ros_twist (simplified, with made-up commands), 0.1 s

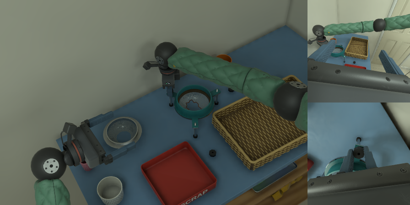R 1049 -123 98, 0 -1 -100, 87 -49 0, 25. L 726 195 439, 10 -99 -13, -99 -9 -8, 110. Camera 108 327 1288, 59 -23 -77, -47 -88 -9

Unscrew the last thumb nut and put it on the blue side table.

right_twist: {linear: {x: 0.000, y: 0.000, z: 0.000}, angular: {x: 0.03, y: -0.01, z: 2.07}}
right_gripper: {position: 0.000}
left_twist: {linear: {x: 0.000, y: 0.000, z: 0.000}, angular: {x: 0.00, y: 0.00, z: 0.00}}
left_gripper: {position: 0.110}
